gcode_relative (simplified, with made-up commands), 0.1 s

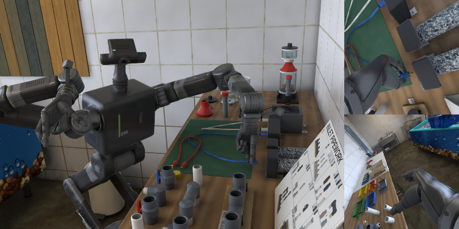R 365 -413 306, 87 -10 -49, -16 -99 -7, 96, tips 15 -12 123, 21 106 124, 4 106 125, -13 107 122, -28 104 102. L 608 163 46, 32 -45 -83, 58 -60 55, 9, tips 14 -36 124, 24 -59 125, 7 -60 125, -10 -43 56, -22 -42 51. Base. Camera 1239 -804 669, -69 64 -35, 70 71 -7

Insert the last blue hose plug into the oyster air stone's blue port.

T2 G91 G1 X0.1 Y0.4 Z0.2 A0.0 B0.0 C0.0 S0.0
